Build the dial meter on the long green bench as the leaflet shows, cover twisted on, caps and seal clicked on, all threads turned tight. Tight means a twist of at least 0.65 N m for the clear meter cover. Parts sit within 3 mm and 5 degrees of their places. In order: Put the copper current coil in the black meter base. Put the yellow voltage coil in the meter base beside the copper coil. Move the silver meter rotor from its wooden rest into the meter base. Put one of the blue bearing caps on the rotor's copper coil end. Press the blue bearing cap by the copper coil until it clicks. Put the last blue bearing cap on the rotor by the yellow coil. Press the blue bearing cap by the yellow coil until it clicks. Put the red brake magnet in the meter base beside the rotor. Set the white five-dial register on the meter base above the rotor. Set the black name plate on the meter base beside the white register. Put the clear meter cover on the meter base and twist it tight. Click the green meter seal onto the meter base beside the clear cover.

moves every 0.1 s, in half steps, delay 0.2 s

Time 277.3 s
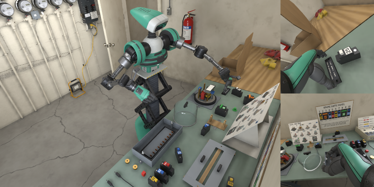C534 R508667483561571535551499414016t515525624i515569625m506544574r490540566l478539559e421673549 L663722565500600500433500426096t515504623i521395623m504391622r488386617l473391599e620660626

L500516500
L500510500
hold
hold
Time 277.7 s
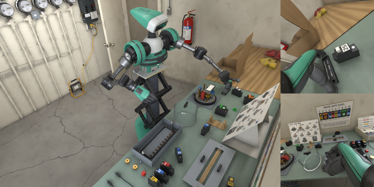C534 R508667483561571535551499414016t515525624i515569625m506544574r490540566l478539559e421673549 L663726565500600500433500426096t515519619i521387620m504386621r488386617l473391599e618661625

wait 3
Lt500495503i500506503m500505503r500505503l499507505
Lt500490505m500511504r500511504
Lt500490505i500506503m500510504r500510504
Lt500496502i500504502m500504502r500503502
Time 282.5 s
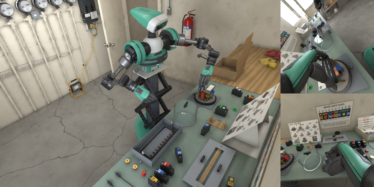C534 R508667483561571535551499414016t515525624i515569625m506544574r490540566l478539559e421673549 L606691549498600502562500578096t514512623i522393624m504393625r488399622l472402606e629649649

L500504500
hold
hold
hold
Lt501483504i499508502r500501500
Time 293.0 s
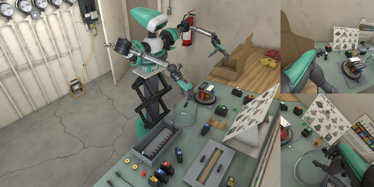C534 R561678492500600499583500444026t515526624i521568626m504567626r488568621l472570610e464595520 L650669604454570445422498563096t515524616i521382617m504382618r487381614l472385594e601623712

R507552511
R506542507
R503534503500502500500
R500524502
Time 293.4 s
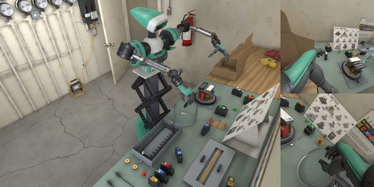C534 R563689494500600499583500445026t515526624i521568626m504567626r488568621l472570610e468601517 L650669604454570445422498563096t515524616i521382617m504382618r487381614l472385594e601623712

R498516500
R498510499
hold
R500502500
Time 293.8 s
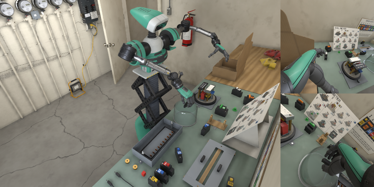C534 R563694494500600499583500444026t515526624i521568626m504567626r488568621l472570610e470603515 L650669604454570445422498563096t515524616i521382617m504382618r487381614l472385594e601623711

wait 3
Rt500505500i500494500m500494500r500495500l500495500
hold
Rt500505500i500493500m500494500r500495500l500494500
Rt500504500i500492499m500494499r500495500l500494500
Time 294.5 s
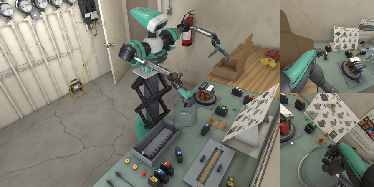C534 R563694494500600499583500444025t515527624i521567626m504566626r488567622l472569610e470603515 L650669604454570445422498563096t515524616i521382617m504382618r487381614l472385594e601623711

Rt500504500i500492499m500494500r500495500l500494500
Rt500499500i500492499m500495500r500495500l500494500
Rt500499500i500495500m500499500r500495500l500494500
Rt500502499i500498500m500498499r500495500l501494500
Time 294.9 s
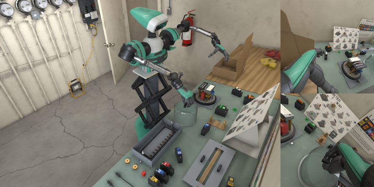C534 R563694494500600499583500444012t515532625i521558625m504560626r488560622l472561610e470603515 L650669604454570445422498563096t515524616i521382617m504382618r487381614l472385594e601623711

Rt501514496i500496498m500496498r500494500
Rt502524492i499491496m501493497r500496500
Rt503530488i499487494m501491496r501495498
Rr501494497
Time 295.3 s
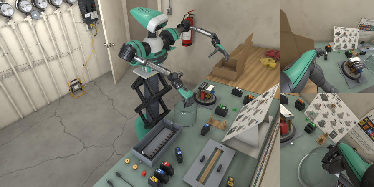C534 R564694494500600499583500444010t515531624i521555626m504558626r487555622l473554610e470603515 L650669604454570445422498563096t515524616i521382617m504382618r487381614l472385594e601623711

hold
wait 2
R498494499502502500500
R495482495503502497500
R488460485511508493500
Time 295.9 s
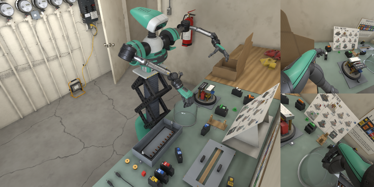C534 R563694494500600499583500444008t515533624i520554625m504558625r487555622l473554610e470603515 L650669604454570445422498563096t515524616i521382617m504382618r487381614l472385594e601623711

R477440473519514487500t501527489i499485494
R461424458528520479500i499483492
R444418448534524471500
R428416444535528466500 L498498500
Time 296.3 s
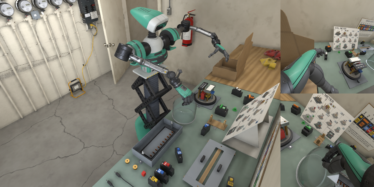C534 R560686491507599508579500439007t517535624i520557626m504557625r488552621l473554610e464602516 L650669604454570445422498563096t515524616i521382617m504382618r487381614l472385594e601623711

R416420447535528466500t499525490i501481493
R408424461531526467500
R399430476526522471500
R395436493521518476500
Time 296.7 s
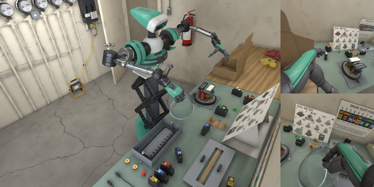C534 R547669481533590527566499425007t517536624i518558626m504557625r488551621l473554610e441611520 L650669604454570445422498563096t515524616i521382617m504382618r487381614l472385594e601623712

R393442502518514481500
R397448509515512484500
R402452510511512485500t499525489i502481491m500493497r500499499e465612556
R414460511509510487500e477582549
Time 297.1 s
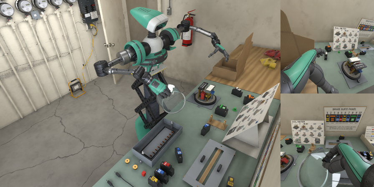C534 R526656480551579534556499417007t517535624i518557626m504557625r488551621l473554610e421634531 L650669604454570445422498563096t515524616i521382617m504382618r487381614l472385594e601623712

R427468512508506492500
R449474511505504495500t499527488i497486493m500493497
R467482508503502497500i496488494
R484490504502502500500
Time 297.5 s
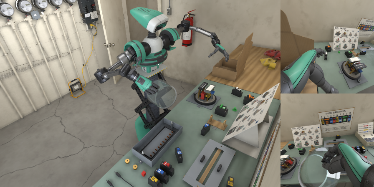C534 R510649483560572535551499414008t515533624i524554625m504557626r487553621l473554610e415652541 L650669604454570445422498563096t515524616i521382617m504382618r487381614l472385594e601623712

Rt500527489i498485494
hold
Rt500525490i498483493
hold
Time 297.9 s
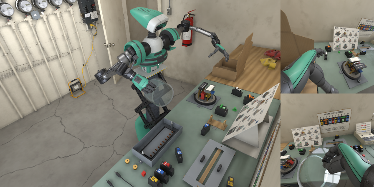C534 R507647483561571535550499414007t516535624i522557625m503557626r487554621l473554610e415656543 L650669604454570445422498563096t515524616i521382617m504382618r487381614l472385594e601623712

R501496504
R502482516502498500500
R506458540503498497500e507512496
R508436566503496497500e516524492
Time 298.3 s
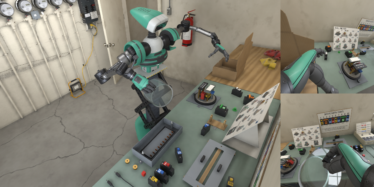C534 R508647484561571535550499414007t515535624i519557625m503557626r487553621l473554610e415655543 L650669604454570445422498563096t515524616i521382617m504382618r487381614l472385594e601623712

R507426583i501482492e522530488
R502428588502500500500e525528485
R498440581e527526483
R495456563500502500500e523518484
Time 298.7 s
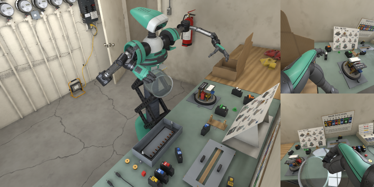C534 R509635497561570537552500415007t514535624i519557625m503557626r487553621l473554610e418659542 L650669604454570445422498563096t515524616i521382617m504382618r487381614l472385594e601623712

R495476536e514510490
Re507504496
R499496502
hold
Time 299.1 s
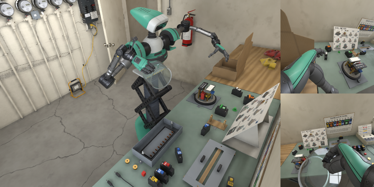C534 R508628508561571536550500414007t515535624i520557625m503557626r487553621l473554610e422663539 L650669604454570445422498563096t515524616i521382617m504382618r487381614l472385594e601624712

R500498500500500500500
R500498500
Re509506494
Re525518485
Re534526481
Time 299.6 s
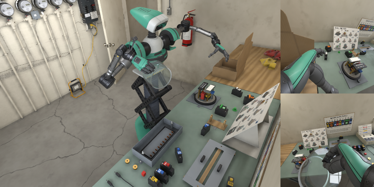C534 R508628508561571536551500414007t514535624i520557625m503557626r487553621l473554610e422663539 L650669604454570445422498563096t515524616i521382617m504382618r487381614l472385594e601623712

Re541528481
Re545528480
R500498502e548526480
R502500501e548524480
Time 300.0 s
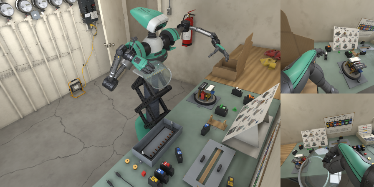C534 R508628508561571536551500414007t514534624i520557625m503557626r487553621l473554610e428668536 L650669604454570445422498563096t515524616i521382617m504382618r487381614l472385594e601623712

R515500500500498502500e532508481
R533500500499496502500
R559502497497492505500
R584504497495488505500
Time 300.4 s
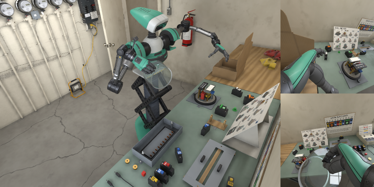C534 R510628508560571536551500414007t514534624i520557625m503557626r487553621l473554610e437672532 L650669604454570445422498563096t515524616i521382617m504382618r487381614l472385594e601624712

R609508497494484508500
R624510500492482510500e517428452
R630512502492480510500e550440446
R629512505490480509500e590468446
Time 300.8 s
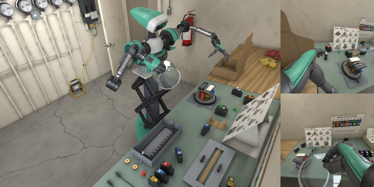C534 R527630508553576539559500419007t514534624i520557625m503557626r487553621l473554610e437663526 L650669604454570445422498563096t515524616i521382617m504382618r487381614l472385594e601623712

R631514512490478509500
R632516518488476509500
R631516527486474510500
R629518536483470513500
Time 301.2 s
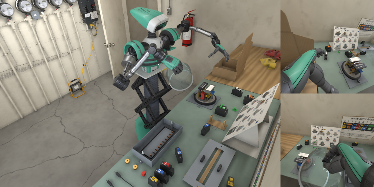C534 R553633509540582541570501429007t515534624i520557625m503557626r487553621l473554610e453655515 L650669604454570445422498563096t515524616i521382617m504382618r487381614l472385594e601623712

R625520547480468511500
R621522554478464512500
R614526566476460510500
R608528576472458511500
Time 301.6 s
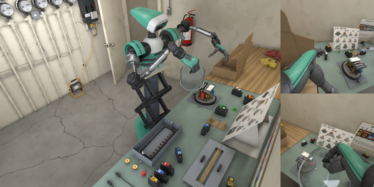C534 R577638515524590537584500445007t515534624i520556625m503557626r487553621l473554610e478652512 L650669604454570445422498563096t515524616i521382617m504382618r487381614l472385594e601623712

R599534589468454510500
R588536595465450507500
R576538596466450504500
R566540589468454502500e559482530
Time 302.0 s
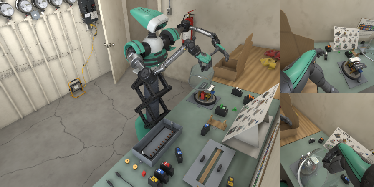C534 R598645529506597523596500473007t515534624i520556625m504557626r487553621l473554610e500647516 L650669604454570445422498563096t515524616i521382617m504382618r487381614l472385594e601623712

R549538572473462501500e543486524
R534534551479470499500
R520526530489482499500
R510518516495492497500
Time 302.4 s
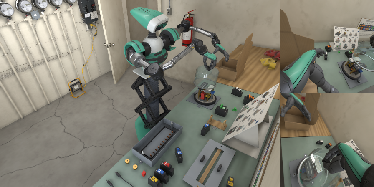C534 R610654544499600503600501502007t515534624i520556625m504557626r487553621l473554610e513644522 L650669604454570445422498563096t515524616i521382617m504382618r487381614l472385594e601624712

hold
R499502502
R498496500500500500500
hold
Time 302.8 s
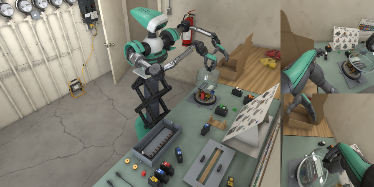C534 R612657547500600499600500508007t515534624i520556625m504557626r487553621l473554610e515646524 L650669604454570445422498563096t515524616i521382617m504382618r487381614l472385594e601624712

hold
hold
hold
hold
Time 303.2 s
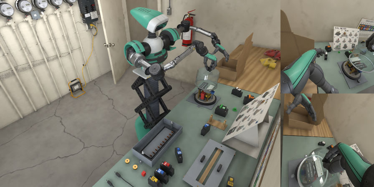C534 R612657547500600499600500508007t515534624i520556625m504557626r487553621l473554610e515646524 L650669604454570445422498563096t515524616i521382617m504382618r487381614l472385594e601624712

hold
hold
Ri500481492r501498499
hold
hold
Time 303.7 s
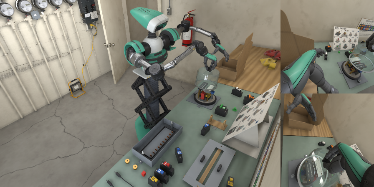C534 R612657547500600499600500508007t515534624i520556625m504557626r487553621l473554610e515646524 L650669604454570445422498563096t515524616i521382617m504382618r487381614l472385594e601624712

R498496500500498500500i496486493
R498496499501498498500
R497496497503496495500
R495494495506494490500t501526489i498484493
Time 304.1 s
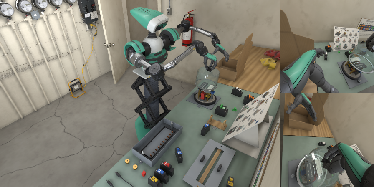C534 R612657547500600499600500509008t515533624i522555625m503558626r488555622l473554610e515646524 L650669604454570445422498563096t515524616i521382617m504382618r487381614l472385594e601624712

R495494495508492490500
R494496493508494490500
R497496497504496493500t502525490i501482492
R498498499503496497500
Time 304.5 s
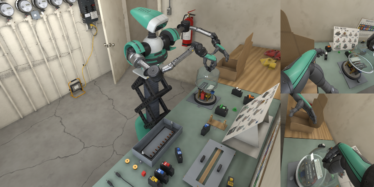C534 R612657546506600504599493513007t514534624i519556625m503557626r488554621l473554610e512648522 L650669604454570445422498563096t515524616i521382617m504382618r487381614l472385594e601624712

R498496500
Ri497483492
hold
Ri497485493m501495498
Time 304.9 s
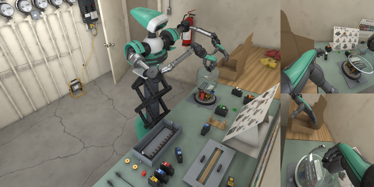C534 R611657546508599506598491515006t515534624i524555625m504556625r488555622l473554610e511650522 L650669604454570445422498563096t515524616i521382617m504382618r487381614l472385594e601624712

R500498500500500498500i498483493m501496498
hold
hold
R498496500i500482492
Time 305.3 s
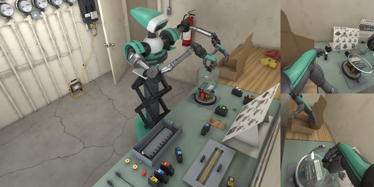C534 R611657546509599506598490515007t515534624i520556625m504556625r488555622l473554610e511650522 L650669604454570445422498563096t515524616i521382617m504382618r487381614l472385594e601624712

hold
hold
Ri502481491
hold
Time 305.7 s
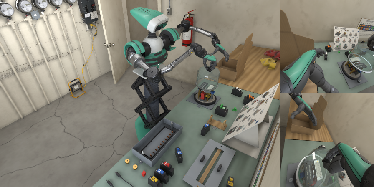C534 R611656546509599506598490515006t514534624i518556625m504555625r488554621l473554610e510650522 L650669604454570445422498563096t515524616i521382617m504382618r487381614l472385594e601624712

R498500500498500500500
R499502502494502500500t503526490i503480491
R499502502491502498500
R499506504i501481491
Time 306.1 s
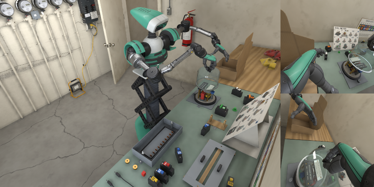C534 R611657546509599505598490515006t514534624i517556625m504555625r488553621l473554610e510650522 L650669604454570445422498563096t515524616i521382617m504382618r487381614l472385594e601624712

R499514502496500499500t502527489i496487494m500497499
R498526500
R498534500498500500500
R498546500t503527489i499484492
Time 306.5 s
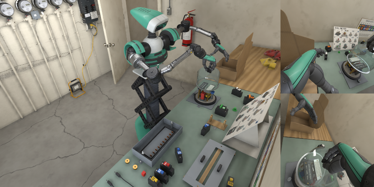C534 R611659546510600501598490514007t514533625i522554625m504555625r488555622l473554610e510651522 L650669604454570445422498563096t515524616i521382617m504382618r487381614l472385594e601624712

R498556500
R498564500
R498564500
R500562500
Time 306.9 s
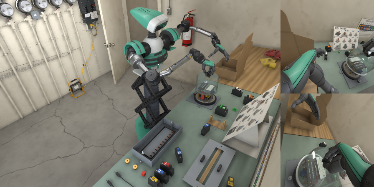C534 R611670546510600500598490514007t515534624i521555625m504556625r488555621l473554610e508655522 L650669604454570445422498563096t515524616i521382617m504382618r487381614l472385594e601624712

R498556500
R498542500
R499526502
R500516502
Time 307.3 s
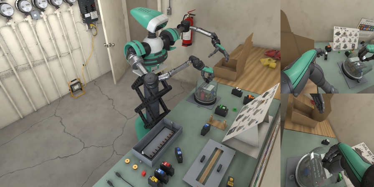C534 R611682546510600500599491514007t515534624i521555625m504556625r488555621l473554610e505662523 L650669604454570445422498563096t515524616i521382617m504382618r487381614l472385594e601624712

R500514500
R500514500
R498514499
R500506500
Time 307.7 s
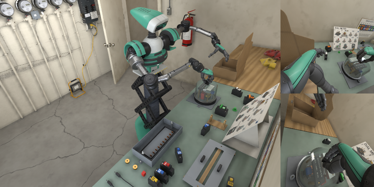C534 R611686546510600500598491514007t515534624i521555625m504556625r488555621l473554610e504664524 L650669604454570445422498563096t515524616i521382617m504382618r487381614l472385594e601624712

R498502500500500500500
Rt503525490i498481492r500495498
hold
hold
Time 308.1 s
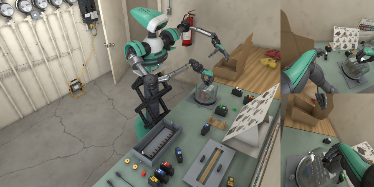C534 R611687546510600500598490515006t515535624i521557625m504556625r488555622l473554610e504665524 L650669604454570445422498563096t515524616i521382617m504382618r487381614l472385594e601624712

Rt504524490i503479490
hold
hold
Ri499481491
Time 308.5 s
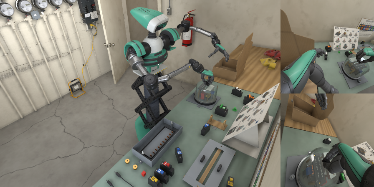C534 R611687546510599500598490515006t515535624i519556625m504556625r487555622l473554610e504665524 L650669604454570445422498563096t515524616i521382617m504382618r487381614l472385594e601624712

R496502501500504500500t503530486i498479490m500494498r501494498
R499504502500520500500t507545472i497471483m500489495r502492496e498498500
R500508502500540500500t508549466i497468480m500488494r502491496
R504508501502564501500t509551465i496466480m501486494l500498500
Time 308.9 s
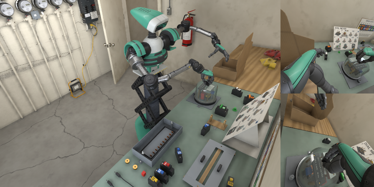C534 R612687546510599500599490513006t515535624i522556625m504556625r487555622l473554610e504665524 L650669604454570445422498563096t515524616i521382617m504382618r487381614l472385594e601624712

R506506500502582501500i497465479
R508506500502594501500
R508506498500598500500
R507506496500598500500e569498553
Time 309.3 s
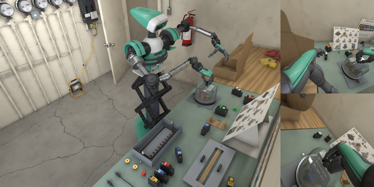C534 R613688545509599496594490468005t515535624i521555625m504556625r488556622l473552610e507665526 L650669604454570445422498563096t515524616i521382617m504382618r487381614l472385594e601623711

R507506494500594500500t511552464i497469480r501487494l501496498e570480550
R504506493500584500500e563458538
R502506491500574500500t515553464i497473483r501483492l503496498e555444529
R500506492502564500500e548446527
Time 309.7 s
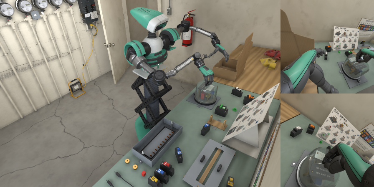C534 R615688545505599491557489418005t509533624i521551624m504556626r488562623l471552609e520664536 L650669604454570445422498563096t515524616i521382617m504382618r487381614l472385594e601624712

R498506492502556500500t519554463i498476485l502499500e540454527
R496506491500546500500t521555463i498479487m500486494r501480491e531462523
R494506491500536500500t524556462i498482488e521472519
Re511486510
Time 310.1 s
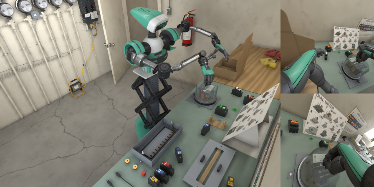C534 R616688544502599489522489403004t503532623i520545622m504556626r489567624l473549608e529654541 L650669604454570445422498563096t515524616i521382617m504382618r487381614l472385594e601623712

R490506494502514500500t528557461i499487491m501487494r500479491
hold
Ri499488493r499479491
hold
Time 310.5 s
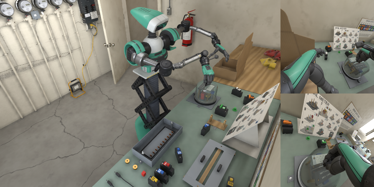C534 R616688543501599489513489401003t501532623i520542620m504556625r490568623l473549609e532650543 L650669604454570445422498563096t515524616i521382617m504382618r487381614l472385594e601624712

hold
R491506496500492502500t517534487i500494496m500493497r499490497e492490484
R489506499500476500500t500499500i500500499m500499500r500499500e482472463
R489506499500466500500i501500499m500501500r501501500l500501500e474470455
R489506499500464502500t500498499i501499499m500502500r501503500l500502500e471484460
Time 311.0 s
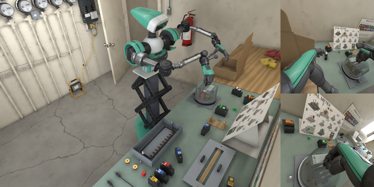C534 R616688544502599489519489403004t502532623i519545621m504557625r489568623l473549609e532649542 L650669604454570445422498563096t515524616i521382617m504382618r487381614l472385594e601624712

R490506502502462501500t500499499i500500499m500503500r501504500l500503500e467496461
R490504502502462500500t500498500i500500499m500504501r500504500l500503500
R492504502500474500500t505495501i501510501m500510501r499507499l500514501
Rt509492502i501519502m500516501r499510499l501528501
